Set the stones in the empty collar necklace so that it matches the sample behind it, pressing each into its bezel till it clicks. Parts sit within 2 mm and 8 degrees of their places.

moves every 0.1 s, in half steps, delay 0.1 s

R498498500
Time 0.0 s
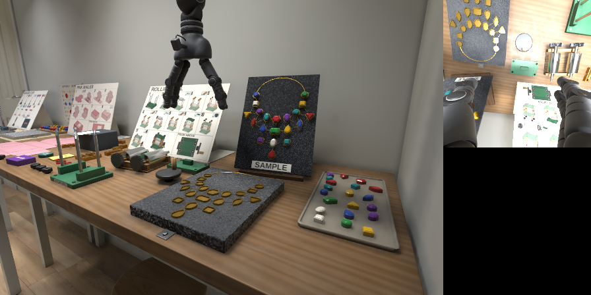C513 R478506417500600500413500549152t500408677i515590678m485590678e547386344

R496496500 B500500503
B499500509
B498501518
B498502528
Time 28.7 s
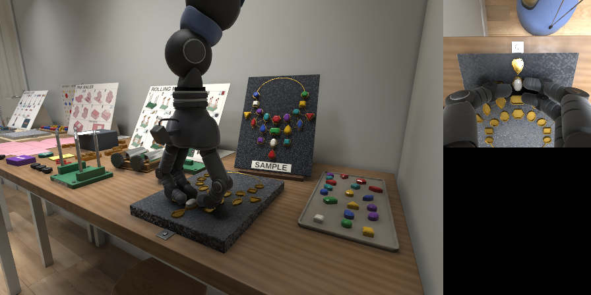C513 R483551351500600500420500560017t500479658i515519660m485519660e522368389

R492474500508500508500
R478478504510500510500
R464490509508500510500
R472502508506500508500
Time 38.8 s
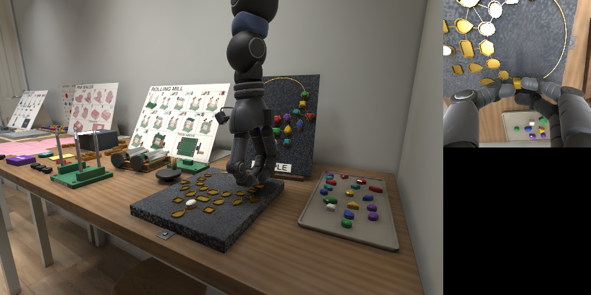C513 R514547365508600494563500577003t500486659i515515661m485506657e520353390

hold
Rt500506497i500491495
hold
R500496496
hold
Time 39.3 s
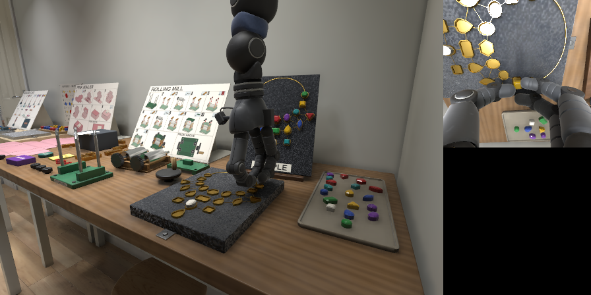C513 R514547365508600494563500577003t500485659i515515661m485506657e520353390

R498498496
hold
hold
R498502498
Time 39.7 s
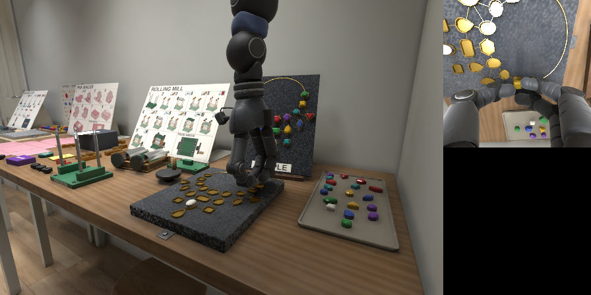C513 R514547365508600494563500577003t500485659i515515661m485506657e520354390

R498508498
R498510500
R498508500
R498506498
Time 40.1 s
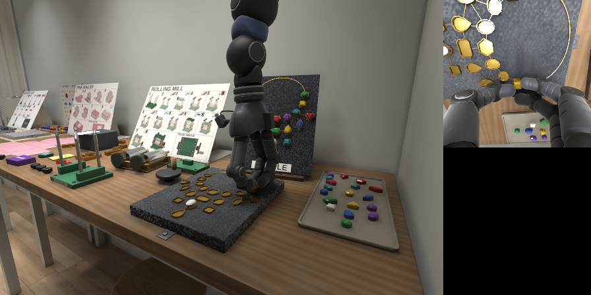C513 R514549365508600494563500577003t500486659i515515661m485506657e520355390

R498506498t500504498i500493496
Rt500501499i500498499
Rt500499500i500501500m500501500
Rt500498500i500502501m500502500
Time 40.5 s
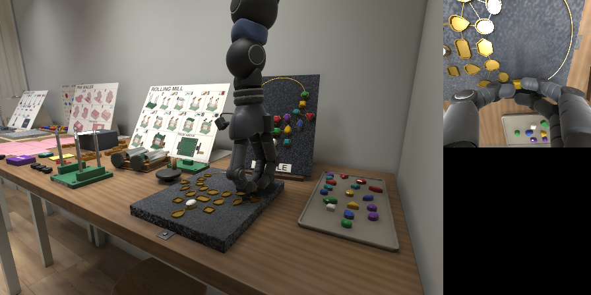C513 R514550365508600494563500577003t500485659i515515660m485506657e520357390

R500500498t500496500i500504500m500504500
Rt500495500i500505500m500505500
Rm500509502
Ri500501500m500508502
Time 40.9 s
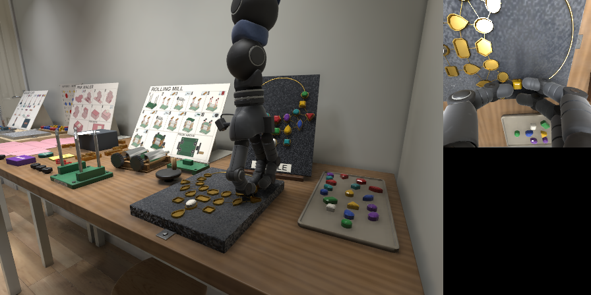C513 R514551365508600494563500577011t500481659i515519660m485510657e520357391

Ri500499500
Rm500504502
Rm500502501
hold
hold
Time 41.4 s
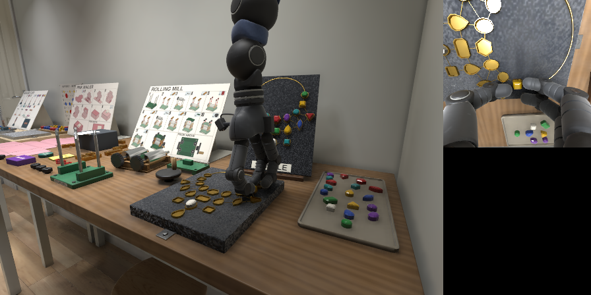C513 R514551365508600494563500577017t500479659i515519660m485518660e520357391

R500484500508500500500
R502474504516500500500
R508478516520500500500
R512492528518500502500
R510502522512500502500
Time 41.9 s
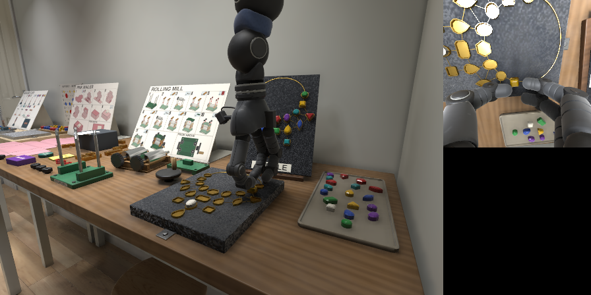C513 R515547367507600503563493577017t500479659i515519660m485518660e520354390

R504508508
R498514500
R498514498
R500516498
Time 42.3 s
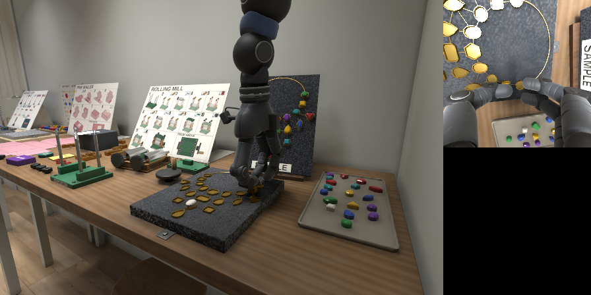C513 R516549370506600508563490577015t500481657i515519660m485518660e520356390

R500514500
R502512502t500497504
Rt500496505
Rt500496506
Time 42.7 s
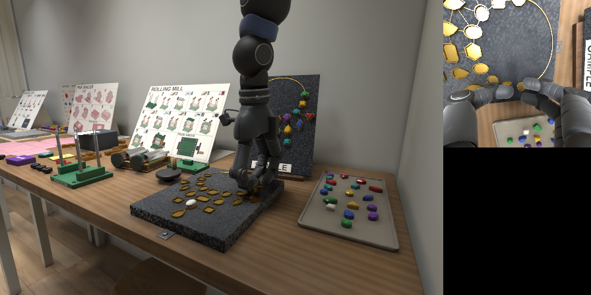C513 R516550370506600507563491577014t500482655i515519660m485518660e520357390

Rt500495507
R502508502t500495508
R502498502496500504500t500494508
R506486502490498508500t500493508i500501500m500501500
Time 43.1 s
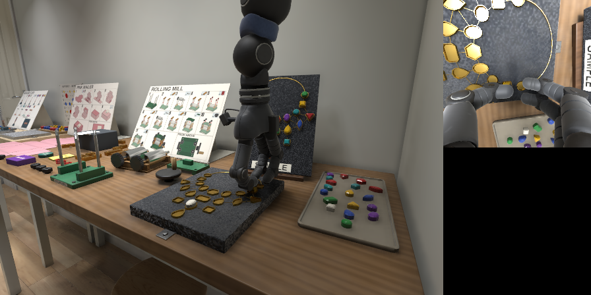C513 R516549370505600507563492577014t500482656i515519660m485518660e520357390

R524482494488494506500t500493506
R542482485492488502500t500495503
R568486475494480498500t500501497m500501500
R592490467496474496500t500503496
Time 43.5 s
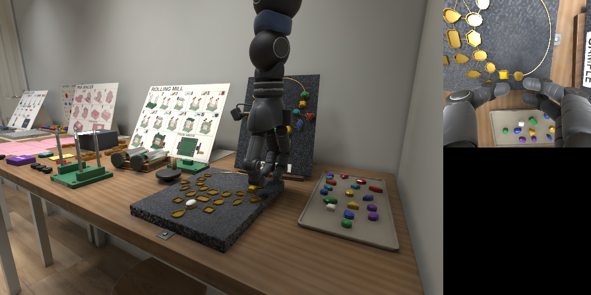C513 R523547368501600500559500581022t500475664i515519660m485519660e520352390

R605496464496470494500t500504496
R611498460496468494500
R611498462498468494500
R611496462498470492500
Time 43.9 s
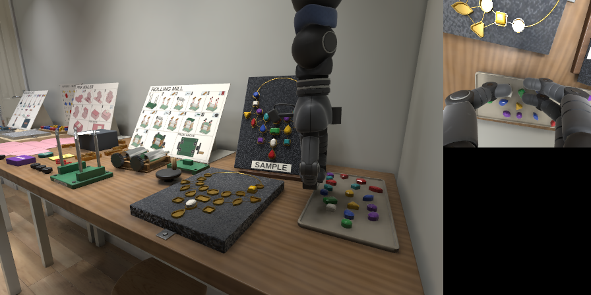C513 R546546361505600497539500592019t500479659i515520660m485520660e520355391

R601498465498472492500
R584502469498476494500
R560506477500482494500
R540510485500488496500
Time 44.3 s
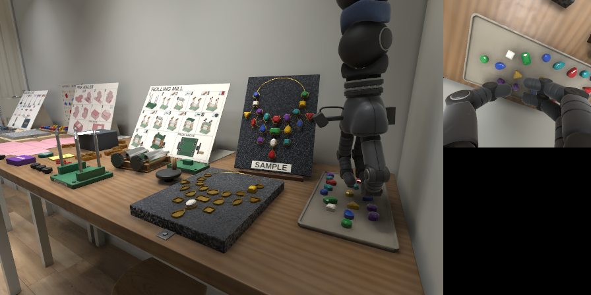C513 R566547354510599497520501598018t500479659i515520660m485520660e520362391

R522508490500492496500
R512504494
hold
hold
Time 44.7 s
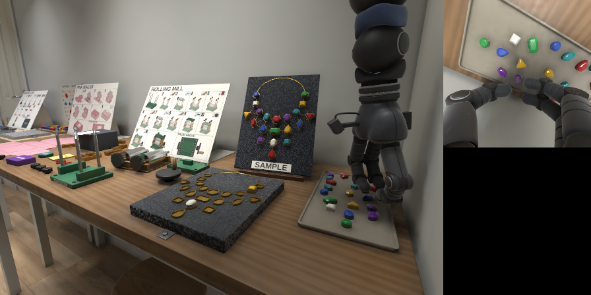C513 R571549353512599498516500599018t500479659i515520660m485520660e520367391

hold
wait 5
R498496502
hold
R498498500
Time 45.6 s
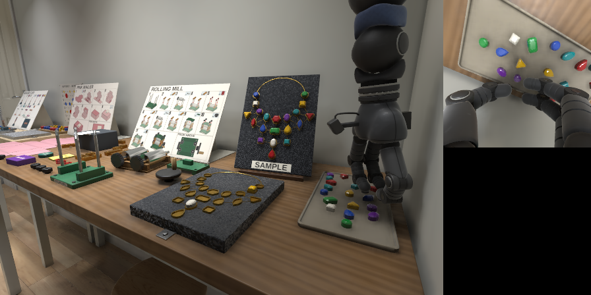C513 R571549353512599498516500599018t500479659i515520660m485520660e520367391

hold
hold
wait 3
R498504500
R498512500
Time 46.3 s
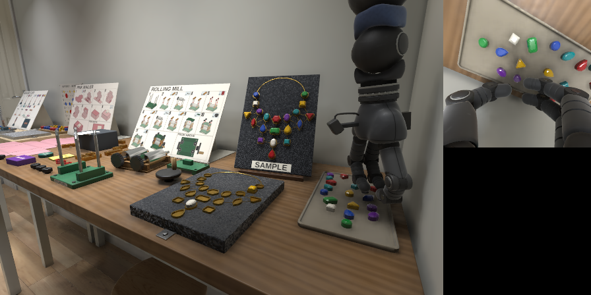C513 R571549353512599498516500599018t500479659i515520660m485520660e520367391

R498518500
R500520500
R498518498
R496514498
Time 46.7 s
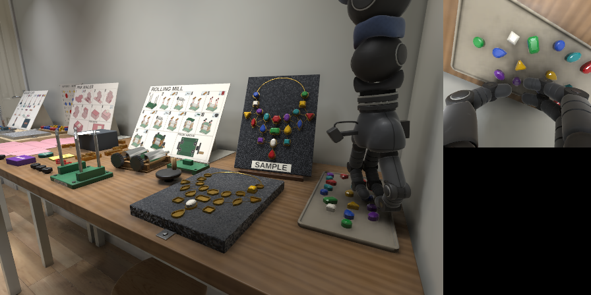C513 R571554353512599498516500599018t500479659i515520660m485520660e520371391

R498506500
R498502500
hold
Rt500504499i500496500m500496500
Rt500505499i500495500m500495500
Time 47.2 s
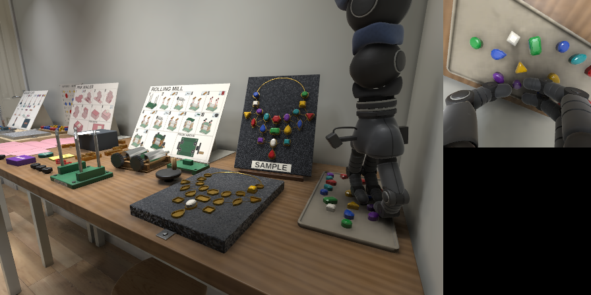C513 R571555353512599498516500599018t500479659i515520660m485520660e520374391

Ri500495500m500495500
Rt500504500i500495500m500495500
Rt500503500i500495500m500495500
Rt500498500i500499499m500495500
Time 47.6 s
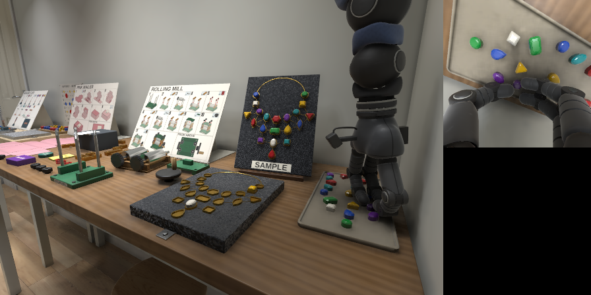C513 R571555353512599498516500599009t500483659i515515661m485514660e520374391

Rm500495500
Rt500501499i500498499m500500499
Rt500504498i500496499m500499499
Rt500507497i500495498m500498498
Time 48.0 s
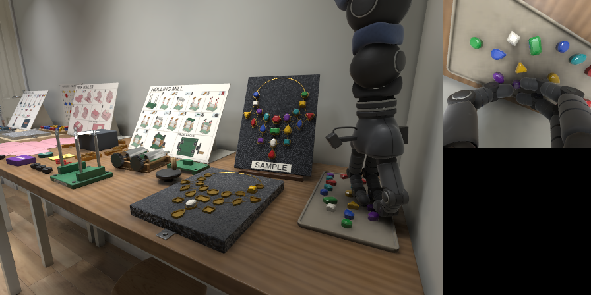C513 R571555353512599498516500599007t500482659i515514660m485509660e520374391

Rt500508496i500493496m500496498
Ri500492496
hold
hold
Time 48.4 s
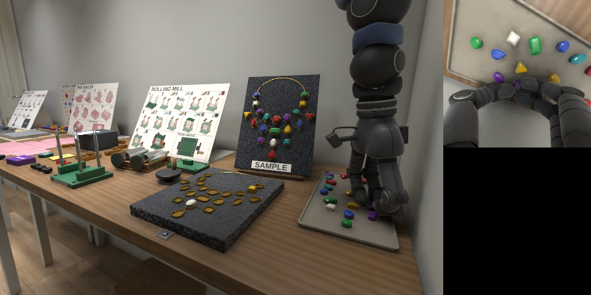C513 R571555353512599498516500599005t500484658i515515661m485507658e520374391

R498488500i500490495
R496478500500498500500t500506497
R480468506500490500500
R456464511500480500500
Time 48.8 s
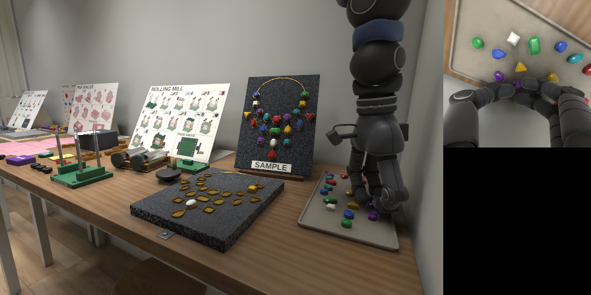C513 R571553353512599498515500599004t500484658i515516661m485506658e520372391

R430466519500470500500
R410470525500460500500
R396482530500454502500
R392492532500450502500
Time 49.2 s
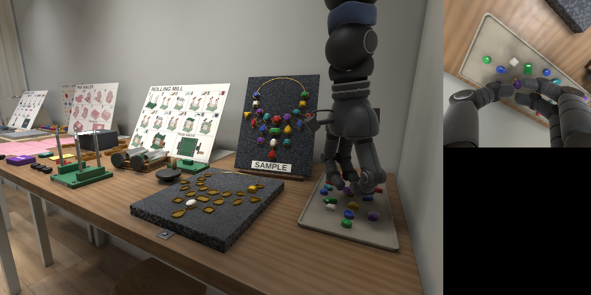C513 R557547357513599501494500600004t500484659i515515661m485506658e520360392

R392498532500450500500e502486496
R390500532500450500500
R390498532500450502500
R390498530500450502500
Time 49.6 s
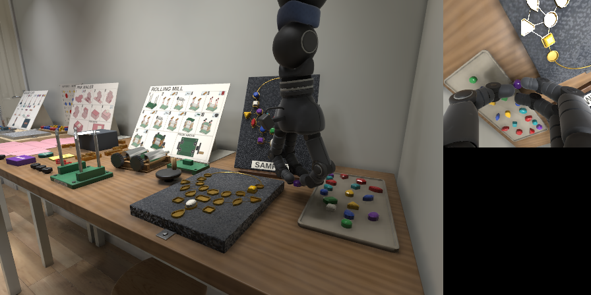C513 R534546364512599505458500591004t500484659i515515661m485506658e519355391

R390498532500450500500
R390498530500450500500
R392498532500450502500i500489494m500499500
R392500532500452502500
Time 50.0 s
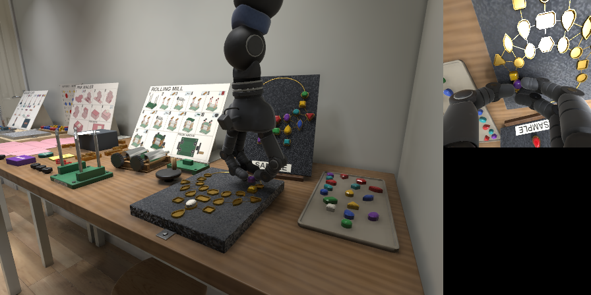C513 R514546370509599509431500572004t500484659i515515661m485506658e519355392

R404500529500458502500
R416500523500462500500
R440500517500472500500
R458502511500482502500
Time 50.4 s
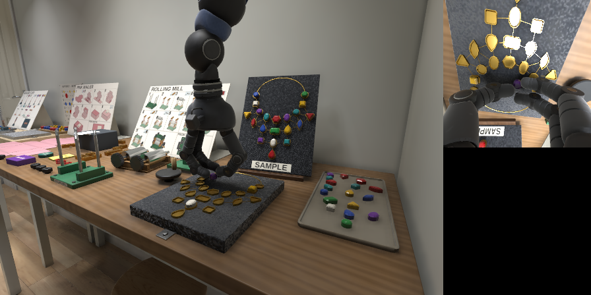C513 R490546377505599511409500542004t500484659i515515661m485505658e519357393

R476502504500490502500
R484500502500494500500
hold
hold
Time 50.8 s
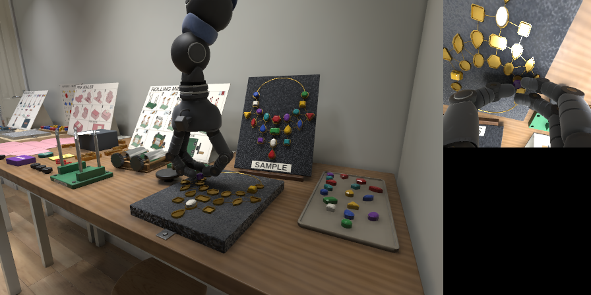C513 R484547379504599511406500533004t500484659i515515661m485505658e519359393

hold
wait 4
R500498496
hold
Rt500506498i500488493
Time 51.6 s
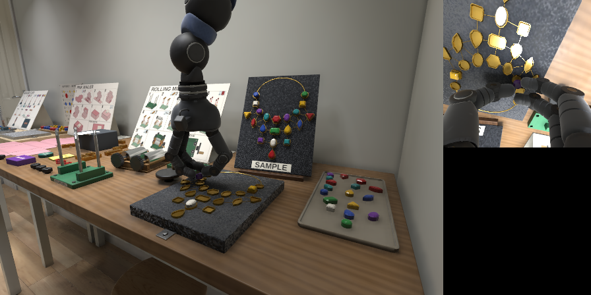C513 R484547379504599511406500533004t500484659i515515661m485505658e519359393

hold
hold
R500504500
R500510500
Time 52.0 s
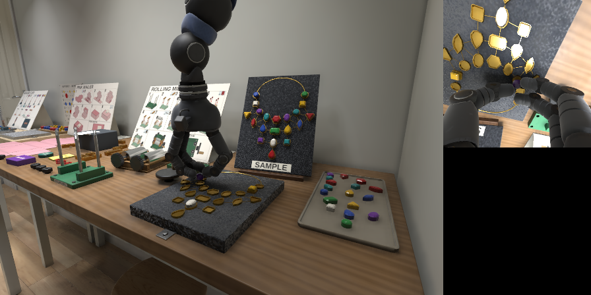C513 R484547379504599511406500533004t500483660i515514661m485505658e519359393

R500510500
R500506498
R500506498
R498508498t500506497i500493497
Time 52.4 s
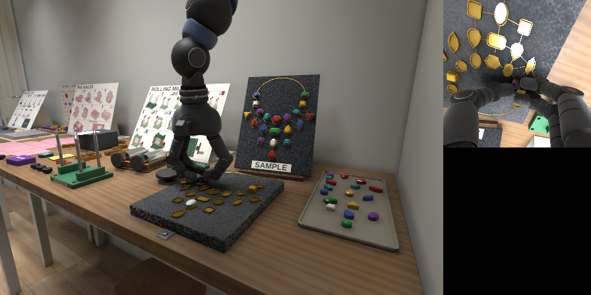C513 R484549379504599511406500533004t500483661i515514660m485505658e519361393

Rt500502499i500497499
Rt500499500i500501500m500501500
Rt500497500i500502500m500503500
Rt500495500i500503500m500504500
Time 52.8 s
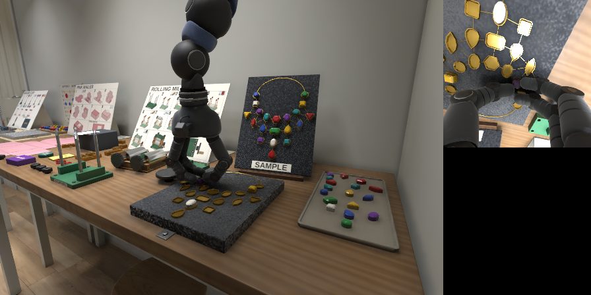C513 R484550379504599511406500533004t500484660i515515661m485505658e519363393

Rt500494500i500505500m500505500
Rt500494500i500505500m500510502
Rt500498499i500502500m500510502
Rt500501499
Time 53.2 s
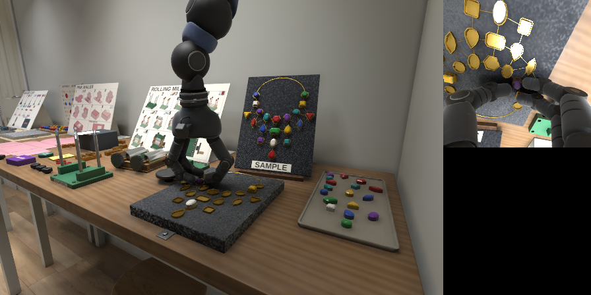C513 R484551379504599511406500533015t500478660i515519660m485511658e519363393

Rt500502499
Rm500502501
hold
hold
R498486498496500508500
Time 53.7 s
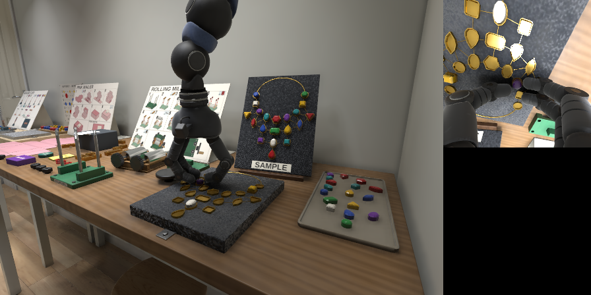C513 R484551379504599511406500533018t500479659i515519660m485519660e519363394

R494476500492498516500
R478478500490498518500
R464490497490500518500
R470502498494500512500
